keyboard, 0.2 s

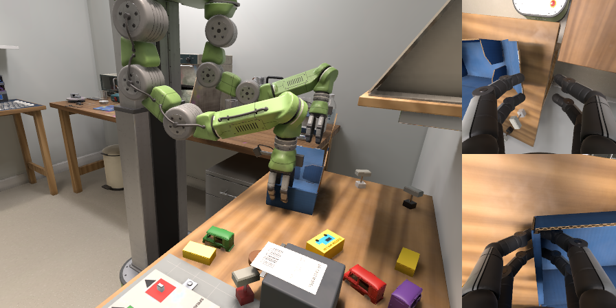R 156 380 700, 1 100 2, 42 -2 91, 3, tips 18 -12 145, 18 7 144, -18 8 145, -18 -11 146. L 336 302 1021, -13 95 -28, 40 31 86, 45, tips 19 31 147, 18 -30 146, -18 -31 146, -18 31 147. Base. Camera 1199, 1 34 94, 100 -3 0

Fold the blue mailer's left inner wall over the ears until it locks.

R> x3 L> a1 s1
